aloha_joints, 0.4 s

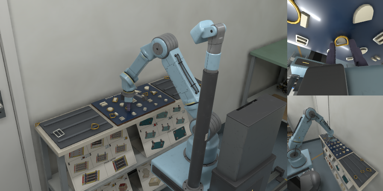R joints -11 33 -2 111 -9 41 -46, 527 79 873, 0 0 -100, 69 -72 0, 33. Torso joints 478. Base. Camera -662 1002 1847, 65 -56 -51, -64 -77 3
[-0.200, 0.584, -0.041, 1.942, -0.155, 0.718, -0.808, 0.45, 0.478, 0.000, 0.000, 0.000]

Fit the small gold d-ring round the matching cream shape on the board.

[-0.216, 0.601, -0.062, 1.948, -0.125, 0.692, -0.821, 0.34, 0.479, 0.000, 0.000, 0.000]
